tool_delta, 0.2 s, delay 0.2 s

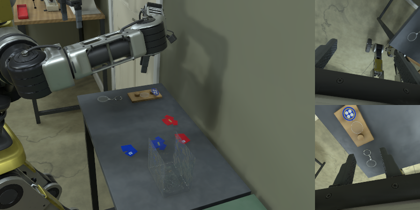R -32 511 1093, -14 99 7, 11 8 -99, 47. L -333 411 1280, 0 100 0, 65 0 -76, 110. Base. Camera 672, 2 53 85, 100 -4 0

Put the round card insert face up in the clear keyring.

R558477570507495533500 L500500500
